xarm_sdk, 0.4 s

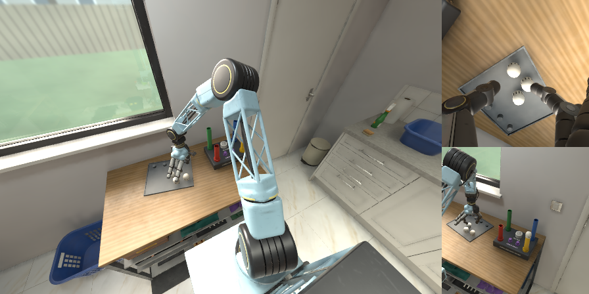R 684 119 165, -4 4 -100, -67 74 6, 56, tips 0 -41 176, 30 124 157, 0 39 178, -30 121 160. Base. Camera 15 168 938, 65 -31 -69, -43 -90 0
arm.set_servo_cartesian([683.9, 118.9, 164.9, 176.5, -0.1, -137.5])
arm.set_gripper_position(312)
arm.move_thumb(0.0, -40.5, 175.7)
arm.move_index(30.3, 124.4, 157.0)
arm.move_middle(0.0, 38.7, 178.3)
arm.move_ring(-30.3, 121.0, 160.3)
base.move(0.0, 0.0, 0.0)

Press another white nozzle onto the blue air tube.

arm.set_servo_cartesian([682.8, 123.5, 100.2, 176.5, 0.1, -136.9])
arm.set_gripper_position(314)
arm.move_thumb(0.0, -41.1, 175.9)
arm.move_index(30.3, 124.2, 157.1)
arm.move_middle(0.0, 38.6, 178.4)
arm.move_ring(-30.3, 125.3, 156.1)
